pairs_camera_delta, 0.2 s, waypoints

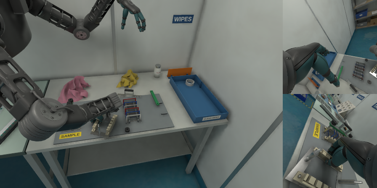R -249 156 953, -5 65 76, -98 -19 11, 11, tips 15 33 124, 24 60 125, 7 60 125, -10 43 55. L -51 -352 897, -1 86 52, -87 -26 42, 96, tips 15 12 123, 21 -106 124, 4 -106 125, -13 -107 122. Base. Camera 1568, 5 -77 -63

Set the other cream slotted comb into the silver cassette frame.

R: position x=+0 y=+2 z=+1 grip=-11 thumb thumb_x=+1 thumb_y=+14 thumb_z=-4 index index_x=-1 index_y=-6 index_z=-2 middle middle_x=+0 middle_y=-5 middle_z=-2 ring ring_x=+0 ring_y=+0 ring_z=+0 | base forward=+0 left=+0 turn_left=+0.0
